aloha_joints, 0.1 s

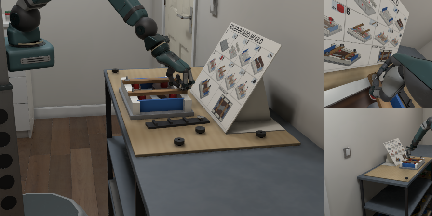R joints 59 43 91 7 14, 418 -563 947, 16 2 -99, 33 -94 3, 8, tips 18 30 106, 18 61 109, 7 44 67. Torso joints 655. Base. Camera -401 -1792 1405, 49 81 -34, 86 -51 2
[1.038, 0.743, 1.586, 0.119, 0.248, 0.08, 0.018, 0.030, 0.106, 0.018, 0.061, 0.109, 0.007, 0.044, 0.067, 0.655, 0.000, 0.000, 0.000]

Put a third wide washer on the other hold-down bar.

[1.038, 0.744, 1.586, 0.117, 0.248, 0.05, 0.018, 0.031, 0.105, 0.019, 0.057, 0.107, 0.007, 0.044, 0.067, 0.655, 0.000, 0.000, 0.000]
